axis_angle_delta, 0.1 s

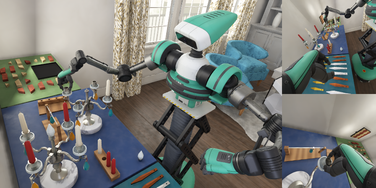R 577 -445 265, -3 4 -100, 79 -61 -4, 13, tips 16 27 124, 16 66 125, 7 45 62, -10 41 56, -22 41 51. L 400 423 347, -23 -17 -96, -40 91 -6, 14, tips 16 -26 124, 15 -67 125, 6 -43 74, -10 -40 66, -21 -39 59. Base. Camera 897 590 891, -56 -64 -52, -78 62 9

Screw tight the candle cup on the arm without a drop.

right position: -0.2 -0.3 0.0; rotation: 0.01 -0.03 1.00 11.4; gripper: 0.0; thumb: 0.2 1.9 -0.5; index: 0.2 -1.9 -0.7; middle: 0.0 0.0 0.0; ring: 0.0 0.2 -0.1; little: 0.0 0.1 -0.1
left position: -0.1 -0.1 0.1; gripper: 1.3; thumb: 0.0 0.0 0.0; index: 0.0 0.0 0.0; middle: 0.0 0.0 0.0; ring: 0.0 0.0 0.0; little: 0.0 0.0 -0.1
base: 0.0 0.0 0.0
